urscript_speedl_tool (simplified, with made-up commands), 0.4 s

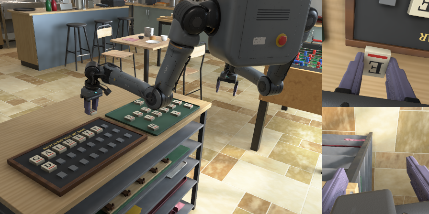R 428 630 1688, -2 100 7, 93 5 -37, 94. L -312 608 1296, -11 99 9, -58 1 -81, 36. Base. Camera 688, 2 41 91, 100 -5 0

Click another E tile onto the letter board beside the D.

right: speedl(in_tool([0.000, 0.000, 0.000, 0.00, 0.00, 0.00]), a=5)
right: rq_move(0)
left: speedl(in_tool([0.066, 0.228, -0.010, -0.01, 0.00, -0.01]), a=5)
left: rq_move(167)
set_base([0.000, 0.000, 0.000])
